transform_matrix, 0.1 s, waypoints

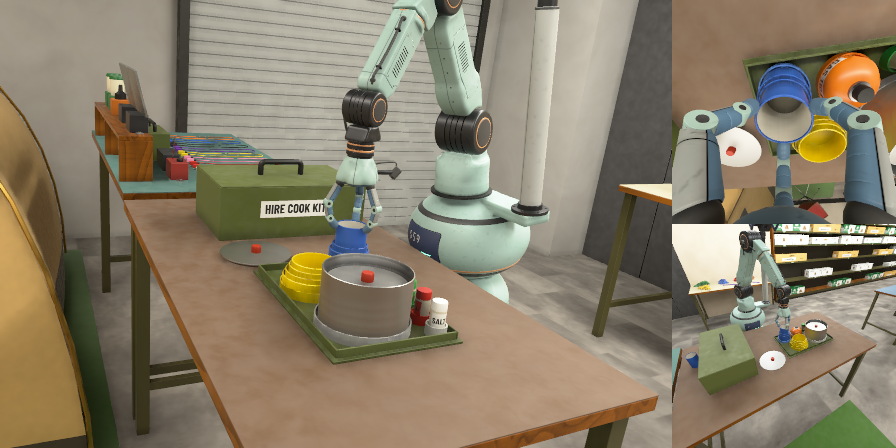R 375 160 130, 0 -1 -100, 62 78 -1, 64, tips 0 -40 146, 35 20 146, -35 20 146. Base. Camera 994 1250 490, -45 -85 -28, -89 44 9
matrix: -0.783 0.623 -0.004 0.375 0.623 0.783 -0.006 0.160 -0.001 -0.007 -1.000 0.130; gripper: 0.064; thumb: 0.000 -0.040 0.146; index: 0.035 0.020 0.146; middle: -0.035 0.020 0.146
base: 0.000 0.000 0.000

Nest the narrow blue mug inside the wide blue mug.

matrix: -0.785 0.620 0.003 0.375 0.620 0.785 0.007 0.160 0.002 0.007 -1.000 0.104; gripper: 0.050; thumb: 0.000 -0.028 0.144; index: 0.019 0.012 0.142; middle: -0.020 0.010 0.142
